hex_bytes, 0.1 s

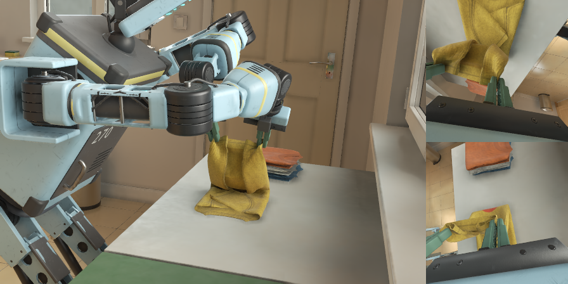R 154 342 1426, -1 86 51, 97 13 -19, 4. L 23 342 1458, 26 86 44, -94 12 33, 5. Base. Camera 524, 1 24 97, 100 -6 0

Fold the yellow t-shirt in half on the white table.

79280A80C8048447F8FFF87680480D7FB7AC803F1B800800800
